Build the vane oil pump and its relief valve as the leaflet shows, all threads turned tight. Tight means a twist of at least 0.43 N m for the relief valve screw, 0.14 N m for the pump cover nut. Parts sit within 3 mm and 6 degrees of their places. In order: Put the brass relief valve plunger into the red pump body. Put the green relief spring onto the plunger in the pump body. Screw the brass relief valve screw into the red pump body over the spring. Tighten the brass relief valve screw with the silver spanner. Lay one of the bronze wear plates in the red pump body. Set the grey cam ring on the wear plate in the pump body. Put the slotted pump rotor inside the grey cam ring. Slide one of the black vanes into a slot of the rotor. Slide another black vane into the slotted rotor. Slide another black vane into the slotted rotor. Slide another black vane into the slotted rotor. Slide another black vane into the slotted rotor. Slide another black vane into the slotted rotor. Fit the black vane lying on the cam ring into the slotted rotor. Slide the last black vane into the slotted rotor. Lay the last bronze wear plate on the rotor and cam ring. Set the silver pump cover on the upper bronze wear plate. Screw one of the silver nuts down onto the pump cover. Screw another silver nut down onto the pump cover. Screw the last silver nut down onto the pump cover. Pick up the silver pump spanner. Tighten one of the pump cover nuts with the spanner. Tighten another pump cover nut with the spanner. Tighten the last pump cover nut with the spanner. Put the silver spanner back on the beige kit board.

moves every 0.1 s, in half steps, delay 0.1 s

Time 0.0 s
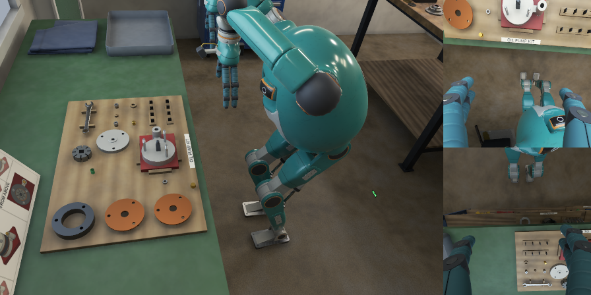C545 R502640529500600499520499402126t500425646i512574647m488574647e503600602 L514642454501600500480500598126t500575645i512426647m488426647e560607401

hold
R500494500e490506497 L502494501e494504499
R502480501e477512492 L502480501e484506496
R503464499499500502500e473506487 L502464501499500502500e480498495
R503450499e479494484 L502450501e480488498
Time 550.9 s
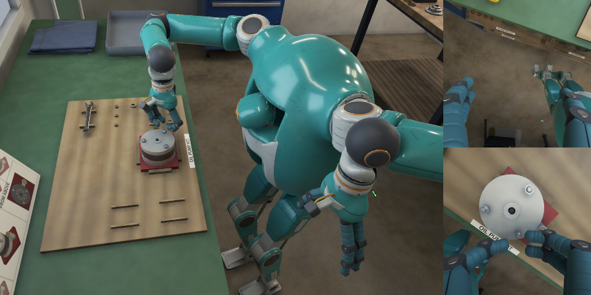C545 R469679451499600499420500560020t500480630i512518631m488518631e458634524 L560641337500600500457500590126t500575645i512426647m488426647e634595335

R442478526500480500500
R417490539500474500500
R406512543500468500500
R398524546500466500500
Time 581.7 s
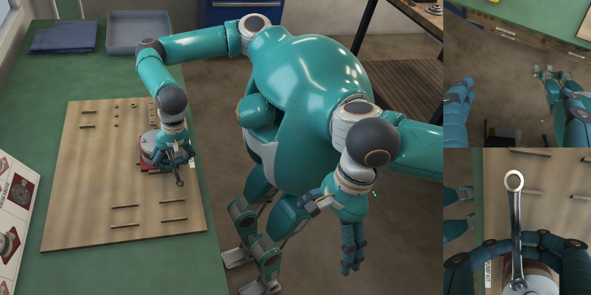C545 R478687417498600500404498471008t500486629i512511630m488511630e457638487 L560641337500600500457500590126t500575645i512426647m488426647e634595335

R485500496500526502500
R489500498500516500500
R496498499500506500500
hold
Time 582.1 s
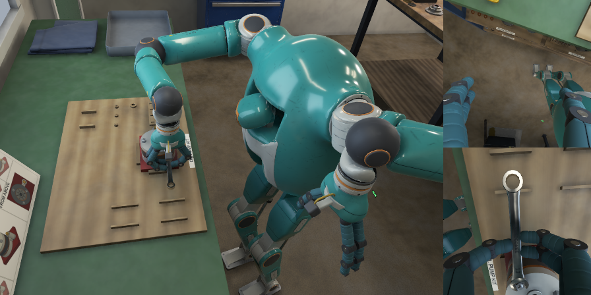C545 R475687416498600500401498483008t500486629i512511630m488511630e457638487 L560641337500600500457500590126t500575645i512426647m488426647e634595335

hold
R494500499500510500500
R486500498500522500500
R482500499500526500500
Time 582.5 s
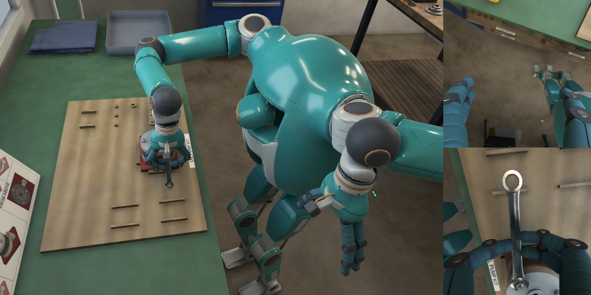C545 R474687416498600500400498491008t500486629i512511630m488511630e457638487 L560641337500600500457500590126t500575645i512426647m488426647e634595335

R482500499500526500500
R484500501500526500500
R484500501500524500500
R490500502500516500500
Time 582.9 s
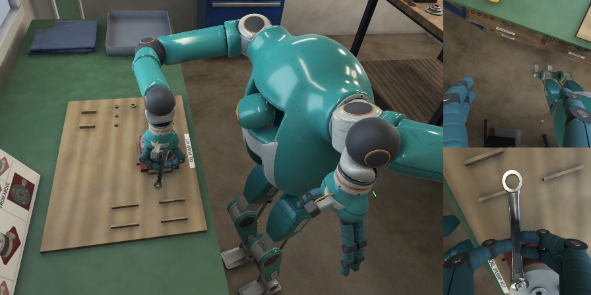C545 R470687416498600501401498510008t500486629i512511630m488511630e457638487 L560641337500600500457500590126t500575645i512426647m488426647e634595335

R496500501
hold
hold
R494500501500510500500
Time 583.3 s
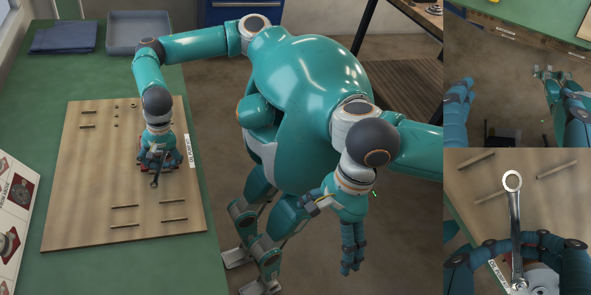C545 R470687416498600501401498513008t500486629i512511630m488511630e457638488 L560641337500600500457500590126t500575645i512426647m488426647e634595335

R486500502500522500500
R482500503500526500500
R483498505500526500500
R483498505500526500500
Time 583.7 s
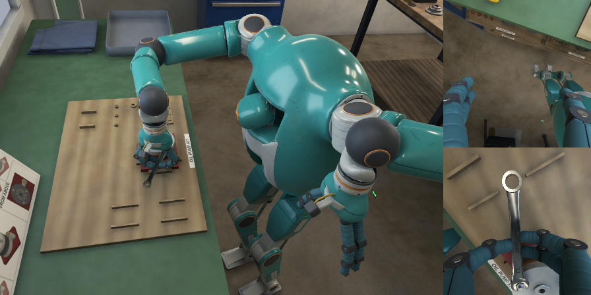C545 R467687416498600501405498530008t500486629i512511630m488511630e457638489 L560641337500600500457500590126t500575645i512426647m488426647e634595335

R485500507500526500500
R490500504500516500500
hold
hold
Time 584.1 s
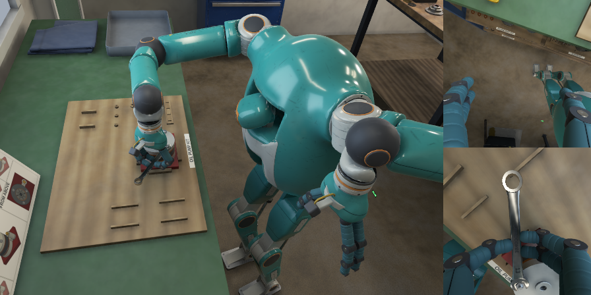C545 R464687417499600501409498541008t500486629i512511630m488511630e456639489 L560641337500600500457500590126t500575645i512426647m488426647e634595335

hold
R494500503500510500500
R491500506500518500500
R491500506500514500500
hold
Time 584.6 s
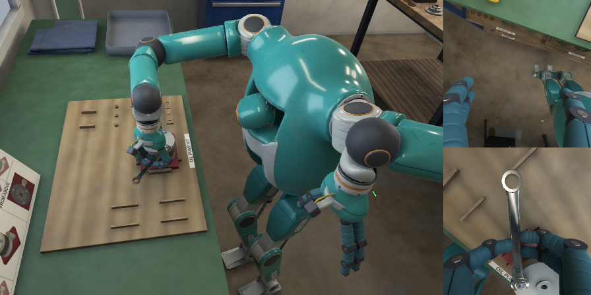C545 R463687418499600501412498548008t500486629i512511630m488511630e456639490 L560641337500600500457500590126t500575645i512426647m488426647e634595335

R500500500
hold
hold
R504500499500496500500
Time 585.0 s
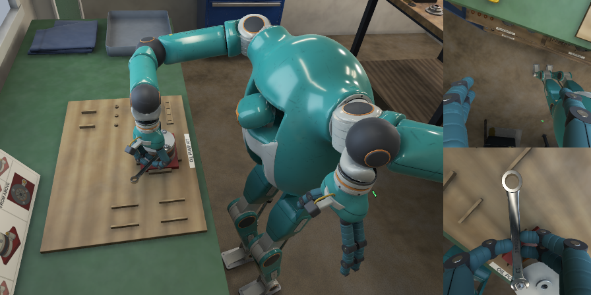C545 R463687418499600502413498549008t500486629i512511630m488511630e456639490 L560641337500600500457500590126t500575645i512426647m488426647e634595335

R506500497500492500500
R504498497500492500500
hold
hold
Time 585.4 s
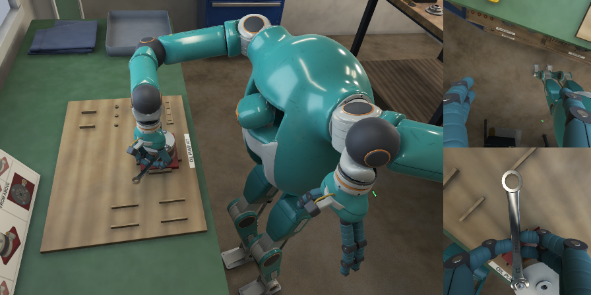C545 R464687418499600502410498545008t500486629i512511630m488511630e456639490 L560641337500600500457500590126t500575645i512426647m488426647e634595335

R500500500
R500500498
R498500490
R497500482
R496496478
